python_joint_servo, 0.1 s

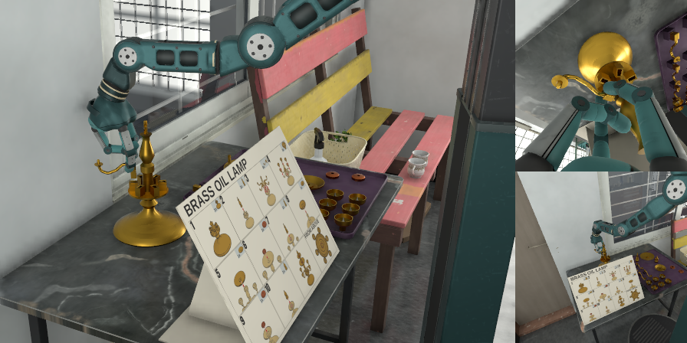R joints -2 44 45 6 -61 168, 629 26 161, -19 -4 -98, -96 -21 19, 20, tips 0 29 106, 11 6 152, -11 7 152. Torso joints 743. Base. Camera 201 1290 718, 10 -91 -40, -99 -12 3
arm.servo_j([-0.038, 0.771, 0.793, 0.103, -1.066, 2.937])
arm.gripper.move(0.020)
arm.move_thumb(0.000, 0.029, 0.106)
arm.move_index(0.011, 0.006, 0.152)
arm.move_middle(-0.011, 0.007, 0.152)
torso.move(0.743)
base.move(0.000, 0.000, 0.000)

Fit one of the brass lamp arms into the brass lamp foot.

arm.servo_j([-0.036, 0.770, 0.796, 0.104, -1.066, 2.934])
arm.gripper.move(0.005)
arm.move_index(-0.006, -0.004, 0.140)
arm.move_middle(0.006, -0.004, 0.140)
